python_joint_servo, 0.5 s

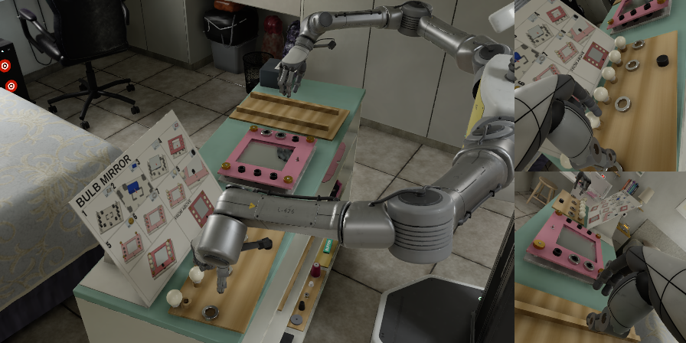R joints 72 68 -63 90 123 -55 -44, 695 -250 947, 6 16 -98, 30 94 17, 36, tips 14 25 134, 26 77 136, 6 76 135, -11 44 71. L joints 66 92 -76 83 132 -53 -54, 607 565 899, 0 -1 -100, -70 71 0, 36, tips 13 -14 134, 17 -87 136, 7 -47 80, -11 -43 71. Torso joints 632. Base. Camera 242 1255 1740, 29 -76 -59, -93 -36 -1
right.servo_j([1.249, 1.186, -1.095, 1.578, 2.138, -0.956, -0.776])
right.gripper.move(0.036)
right.move_thumb(0.014, 0.025, 0.134)
right.move_index(0.026, 0.077, 0.136)
right.move_middle(0.006, 0.076, 0.135)
right.move_ring(-0.011, 0.044, 0.071)
left.servo_j([1.158, 1.600, -1.325, 1.443, 2.309, -0.920, -0.937])
left.gripper.move(0.036)
left.move_thumb(0.013, -0.014, 0.134)
left.move_index(0.017, -0.087, 0.136)
left.move_middle(0.007, -0.047, 0.080)
left.move_ring(-0.011, -0.043, 0.071)
torso.move(0.632)
base.move(0.000, 0.000, 0.000)

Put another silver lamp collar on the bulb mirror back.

right.gripper.move(0.037)
right.move_thumb(0.014, 0.024, 0.134)
right.move_middle(0.006, 0.077, 0.136)
left.servo_j([1.104, 1.559, -1.327, 1.256, 2.395, -0.977, -1.114])
left.move_ring(-0.011, -0.043, 0.070)
